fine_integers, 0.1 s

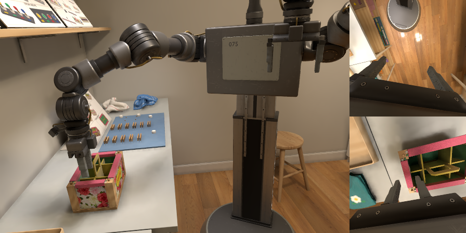R 629 -427 162, 0 0 -100, -89 -46 0, 40. L 356 150 439, 0 0 -100, 0 100 0, 110. Base. Camera 1134 149 576, -84 -41 -34, -41 91 -8
62877,-42681,16248,-26793,16392,70,3980,35622,15031,43897,19,-31412,5,11000,0,0,0

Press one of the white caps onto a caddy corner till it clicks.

60357,-43296,18237,-26802,16386,141,3980,35619,15026,43903,18,-31417,8,11000,4,3,3
